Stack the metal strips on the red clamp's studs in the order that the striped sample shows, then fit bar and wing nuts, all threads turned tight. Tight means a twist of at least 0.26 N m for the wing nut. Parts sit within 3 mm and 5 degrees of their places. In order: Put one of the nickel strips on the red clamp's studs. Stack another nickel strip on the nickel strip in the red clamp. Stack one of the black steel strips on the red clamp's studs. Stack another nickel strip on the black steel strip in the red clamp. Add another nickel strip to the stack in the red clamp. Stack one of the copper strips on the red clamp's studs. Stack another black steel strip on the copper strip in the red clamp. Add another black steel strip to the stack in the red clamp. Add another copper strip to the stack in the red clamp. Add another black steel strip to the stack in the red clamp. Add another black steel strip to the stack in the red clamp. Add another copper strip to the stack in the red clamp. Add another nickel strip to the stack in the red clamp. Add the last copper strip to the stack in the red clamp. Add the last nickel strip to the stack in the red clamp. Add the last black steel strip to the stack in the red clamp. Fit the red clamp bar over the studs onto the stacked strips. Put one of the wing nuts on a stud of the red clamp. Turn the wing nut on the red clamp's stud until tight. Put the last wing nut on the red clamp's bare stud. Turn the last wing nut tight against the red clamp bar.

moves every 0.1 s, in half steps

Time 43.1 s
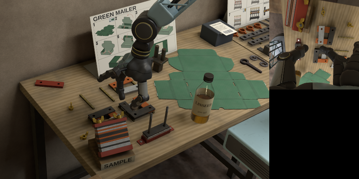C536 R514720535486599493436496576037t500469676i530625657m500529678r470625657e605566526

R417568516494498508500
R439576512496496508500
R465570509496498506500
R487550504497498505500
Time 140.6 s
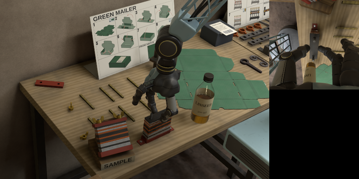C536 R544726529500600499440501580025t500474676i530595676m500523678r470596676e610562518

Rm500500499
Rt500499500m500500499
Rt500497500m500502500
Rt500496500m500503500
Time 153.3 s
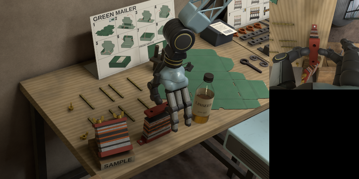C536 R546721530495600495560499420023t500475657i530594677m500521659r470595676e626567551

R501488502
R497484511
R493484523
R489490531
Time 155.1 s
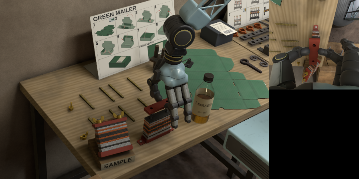C536 R546720532494600495561500421022t500475658i530594677m500521659r470595676e628566551

R505514490
R501512497
R502508499
hold
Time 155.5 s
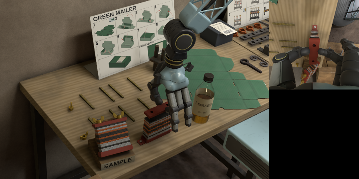C536 R547722531494600495561500421022t500475658i530594677m500521659r470595676e626566551

hold
hold
R500508500
R500520500
R500522500
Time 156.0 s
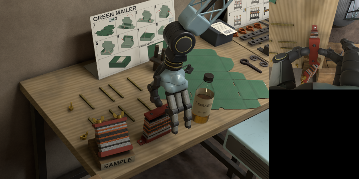C536 R547725531494600495561499421022t500475658i530594677m500521659r470595676e625567552

R500518500t500511495m500484493
R500510500t500504498m500494498
R500506500t500499500m500499500
Rm500500499
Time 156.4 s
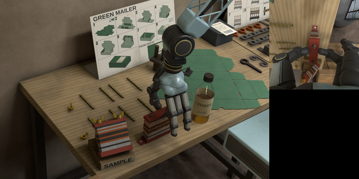C536 R547727531494600495561499421025t500474658i530594677m500522660r470595676e622569553

Rt500499499m500500499
Rt500499499m500501499
Rt500497500m500503500
Rt500493500i500510495m500507500r500510495
Ri500517491m500508500r500517491
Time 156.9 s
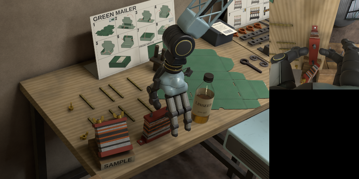C536 R547727531494600495561500421034t500469658i530599674m500527659r470600674e622569553

Rt500496500i500517490m500505500r500521487
Ri500516489r500518487
R500488500500502500500t500506500i500516488m500496500r500514489
R500468500500508500500m500496501
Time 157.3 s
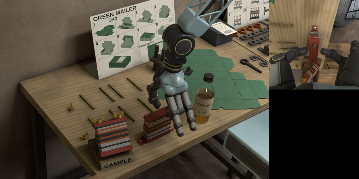C536 R547725531494600495560500420036t500469658i530621660m500529659r470622659e623568553

R500440500499518498500m500496501
R502412499499534498500t500501500m500498500r500501499
R494400500499548498500t500504498i500497502m500492496r500498502
R478402505501556497500t500500501i500500499m500499500r500500499
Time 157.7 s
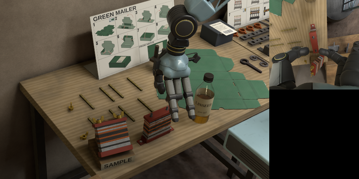C536 R546707531494600497536499407026t500474657i530622659m500523658r470624658e634560541

R456426512501558497500t500501499i500500499m500496499r500499500
R437464520499554498500t500499501i500503498m500503502r500502498e473506507
R427492522499550498500m500502501r500503497e448522542
R420512526499544498500r500503497e431530548
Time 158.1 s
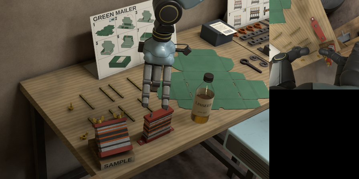C536 R533701535495600499499499400028t500473658i530626656m500524660r470621661e631560538

R416520525500542500500r500505496
R410528527500542500500r500505496
R403532532500546500500
R399532531500548500500
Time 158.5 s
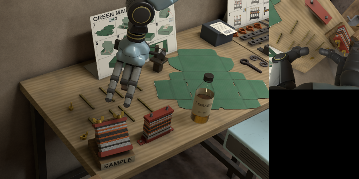C536 R514707541496600499467498406028t500473658i530624658m500525660r470624658e613569547

R397532531500550500500
R395532532500550500500
R395534532501550502500
R395534532501550502500
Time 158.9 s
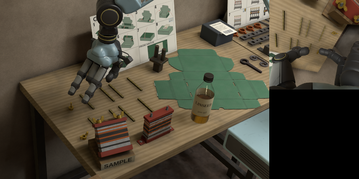C536 R492714548497600500435498424028t500473658i530624658m500525660r470625657e594580551

R397532531501550502500
R399536533501550502500
R403546532499552503500
R414560528499554503500
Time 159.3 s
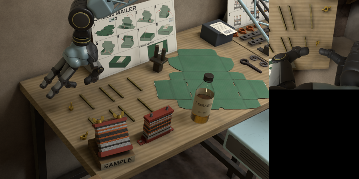C536 R472723555498600500411498454028t500473658i530624658m500525660r470625657e576594552

R433580522499556503500
R458586514501552502500
R482574508501540502500
R497548503501524504500
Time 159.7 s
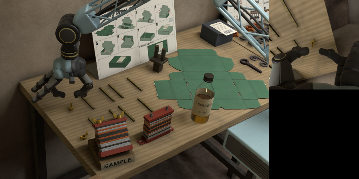C536 R464739557499600500401499485028t500473658i530624658m500525660r470625657e564607550

R503522501
hold
hold
hold
hold
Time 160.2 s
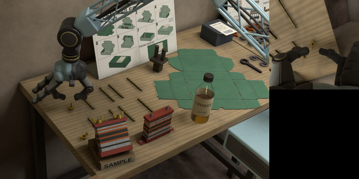C536 R464740557497600500401497487028t500473658i530624658m500525660r470625657e563608550

R501524497498502501500
R501548496
R501554497
R499540498t500502500m500499500
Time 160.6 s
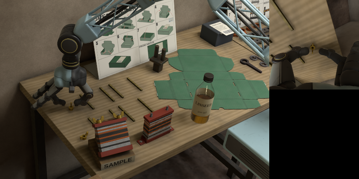C536 R464748557497600499401497488028t500473658i530624658m500525660r470625657e561612550

R503522501500500500500t500505500m500495500
Rt500505500m500492500
R500502500t500504500m500495500
Rt500503500m500495500
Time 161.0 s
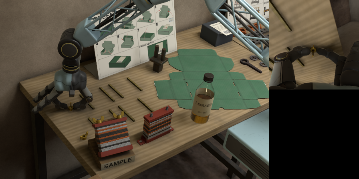C536 R464751557497600499401497488018t500477658i530624658m500519660r470625657e560613551

R500502500t500503500m500496500
Rt500503500
Rt500499500m500499500
Rt500500499i500499500m500497499r500499501
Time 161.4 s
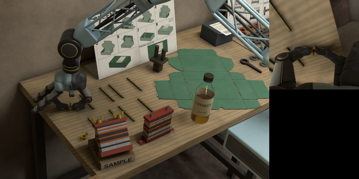C536 R464751557497600499401497488013t500479658i530624658m500516660r470625657e560613551

R500496500t500502498i500496503m500494497r500495504
R502478499500502500500t500504497i500493506m500493496r500493506
R502452499500506500500t500502499i500494505m500497498r500493506
R504422501500516500500t500503499i500498502m500496499r500492506e527458493
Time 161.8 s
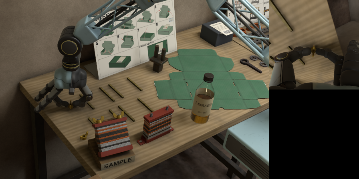C536 R464747557497600500401497490012t500479657i530615665m500514659r470619662e561611550

R510402499500526500500
R534402493500532500500
R560414485500532500500t500504499m500495498r500496502
R585442483499532498500i500502498r500496503
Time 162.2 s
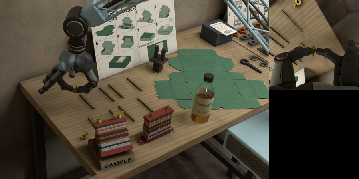C536 R471728555497600500401497511012t500480658i530613667m500515660r470612667e571596545

R599464482499530498500
R606480478499530498500
R608484476499528498500
R610486475497528499500m500494497r500501499
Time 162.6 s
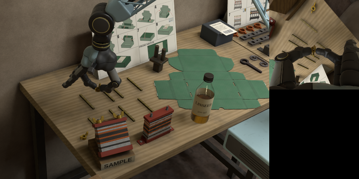C536 R492722551497600501405497532011t500480658i530609669m500514660r470609669e585581539

R608488477499526498500
R608486477499528498500t500504498i500503498m500493496r500498501
R608486477499528498500i500502499m500492496r500494503
R608486477499526498500i500500499r500492504
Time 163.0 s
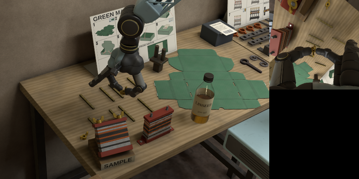C536 R512719546497600501413496549011t500480658i530610669m500514660r470608669e600569531

R608486477499526498500i500499501m500493496r500492504
R608486477499528498500i500497502r500492504
R608486477499528498500i500494504m500493497r500494503
R608486477499528498500i500497502
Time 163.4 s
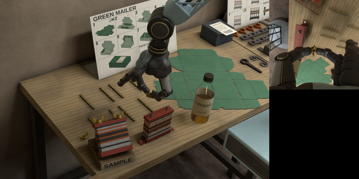C536 R538716541497600502426496567011t500480658i530607671m500514660r470597675e615560522

R600492478499526498500t500503499m500494497r500499501
R573510485497522499500r500501500
R539528491497518499500i500502499r500503499
R514524498499510496500i500503498m500495497r500504498
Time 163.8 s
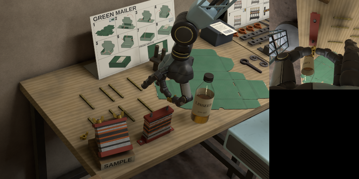C536 R553718537497600502438497579011t500480658i530607671m500514661r470598675e624557517

R502510499t500502499i500505497r500506497
Ri500505496m500496497r500506496
Ri500506495r500506496
Rr500505497
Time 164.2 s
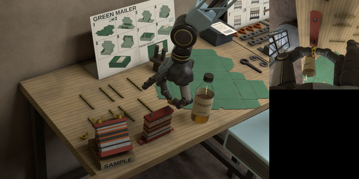C536 R554719537499600502439498579011t500480658i530612667m500514660r470604671e623557518

Ri500499501
Rt500503499i500494504m500494497r500501500
Rr500497502
Ri500496502r500495503
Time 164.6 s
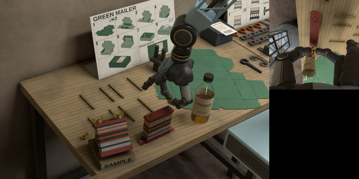C536 R554719537499600502439498579011t500480658i530608670m500514660r470607670e623557518

Ri500496502
R499500498501498502500i500495502r500496502
R491498492507490508500
R484498484513482515500
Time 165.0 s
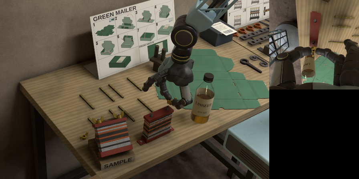C536 R553719537496600503437495577011t500480658i530603672m500514660r470602673e623557517

R484502482513482515500
R487506487509486510500r500501499
R494508496506492504500
R499508498i500501500m500495497r500502499
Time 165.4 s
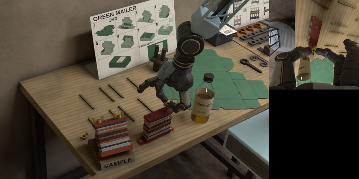C536 R550720534488599510430485570010t500480658i530602672m500514660r470602673e624557514

R500508500i500502500
R500508500i500502499r500502499
R500508500m500496498
R500508500i500501499r500502499
